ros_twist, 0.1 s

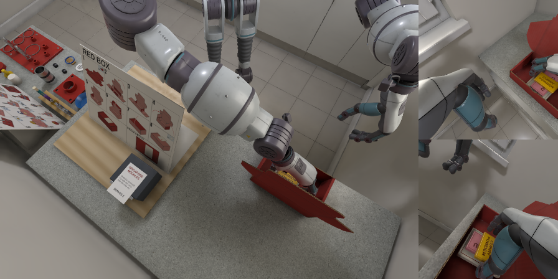R 810 2 907, 0 1 -100, 72 70 0, 93, tips 21 1 153, 30 114 155, 6 114 154. L 704 208 1005, -26 -31 -91, -81 -45 38, 50, tips 21 -23 153, 30 -93 154, 6 -93 155. Base. Camera 906 -283 1620, -37 6 -93, 19 98 -2

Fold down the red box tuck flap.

right_twist: {linear: {x: -0.024, y: -0.015, z: 0.177}, angular: {x: 0.01, y: -0.03, z: -0.09}}
right_gripper: {position: 0.093}
right_thumb: {thumb_x: 0.000, thumb_y: 0.000, thumb_z: 0.000}
right_index: {index_x: 0.000, index_y: 0.000, index_z: 0.000}
right_middle: {middle_x: 0.000, middle_y: 0.000, middle_z: 0.000}
left_twist: {linear: {x: 0.000, y: 0.000, z: 0.000}, angular: {x: 0.00, y: 0.00, z: 0.00}}
left_gripper: {position: 0.050}
left_thumb: {thumb_x: 0.000, thumb_y: 0.000, thumb_z: 0.000}
left_index: {index_x: 0.000, index_y: 0.000, index_z: 0.000}
left_middle: {middle_x: 0.000, middle_y: 0.000, middle_z: 0.000}
cmd_vel: {linear: {x: 0.000, y: 0.000}, angular: {z: 0.00}}
